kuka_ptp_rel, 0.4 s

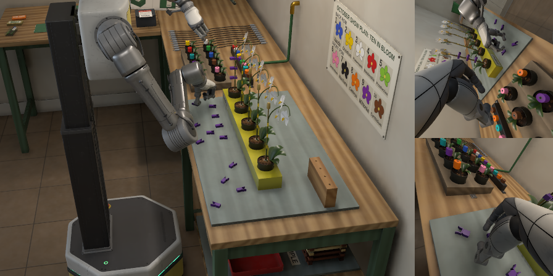R joints 27 20 -70 120 12 -73 49, 409 98 45, -11 14 -98, 75 66 0, 13, tips 16 30 123, 18 72 124, 7 47 81, -11 43 71. L joints 22 109 -47 138 103 -15 -66, 463 380 220, 50 4 -87, -8 100 0, 13, tips 16 -30 123, 18 -71 124, 7 -47 80, -11 -44 71. Torso joints 813. Base. Camera 133 -1901 1163, 12 83 -54, 99 -16 -2

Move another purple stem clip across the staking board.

R: PTP_REL {A1 1.05, A2 -0.83, A3 -0.43, A4 -1.52, A5 2.31, A6 1.08, A7 -1.54}
R: GRIP(13.4)
L: PTP_REL {A1 0.02, A2 -0.04, A3 0.01, A4 -0.08, A5 0.18, A6 -0.05, A7 -0.16}
L: GRIP(12.4)
